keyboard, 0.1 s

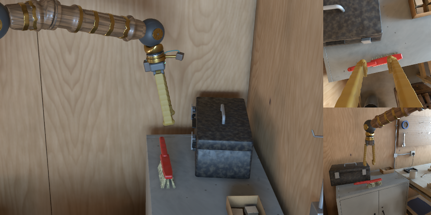R 41 848 1780, 21 98 -1, -2 -1 -100, 59. Camera 1089, 1 42 91, 100 -2 0

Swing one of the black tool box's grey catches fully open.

> d15 f15 w10
